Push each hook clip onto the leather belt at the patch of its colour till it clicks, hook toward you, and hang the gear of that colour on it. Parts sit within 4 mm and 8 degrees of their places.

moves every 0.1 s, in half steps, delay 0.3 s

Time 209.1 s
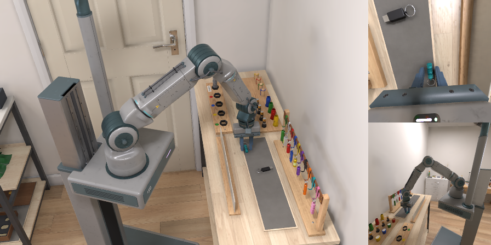C539 R544806568500600490400500497021e501676545

hold
hold
R501474496500502498500
R504450484501506492500
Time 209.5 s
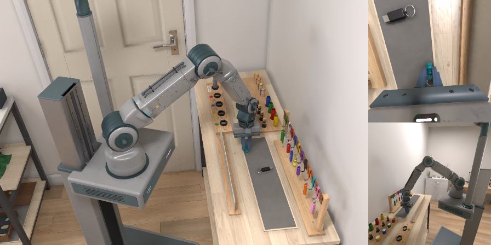C539 R544806568500600490400500497013e501676545

R515446449505524478500
R527462413509540465500
R534474391514550457500
R537476388518552456500
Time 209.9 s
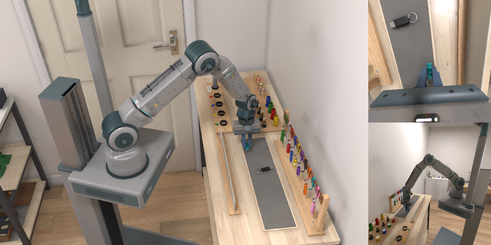C539 R546799564506599491400507504013e497668544

R537476388522552456500
R537474386524552455500
R537472386528550455500
R537470386532546456500
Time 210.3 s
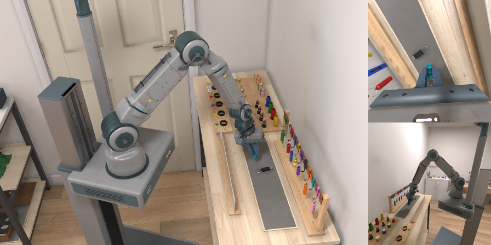C539 R553793541534594495415533541013e490660543

R537470384536544456500
R535472384540542455500
R535470387544538455500
R535470385546536457500
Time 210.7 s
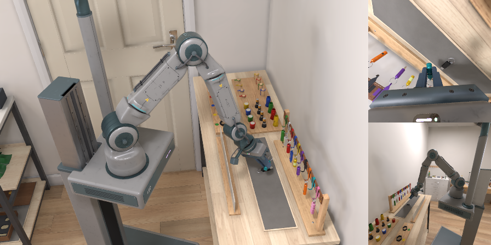C539 R560787517561579498448542574013e493659534

R535468385550532458500
R532468389550528458500
R527472399547522462500
R523476416540516469500
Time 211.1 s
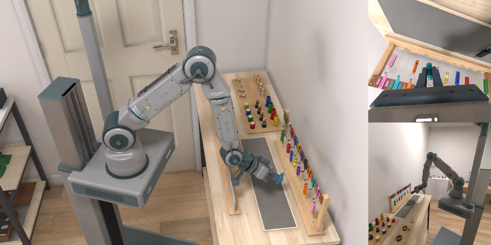C539 R567781493582557501482525595013e498663510

R514484451525508481500
hold
hold
hold
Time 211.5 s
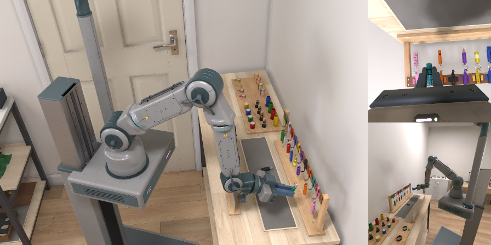C539 R571777476593537503497500600013e499670491

hold
hold
R518514502
R536526503
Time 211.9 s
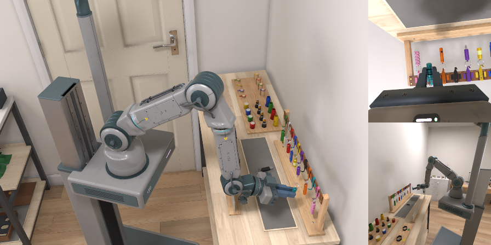C539 R571777476593536503497500600013e499670491

R544532504
R542524503
R538514503
R532508502
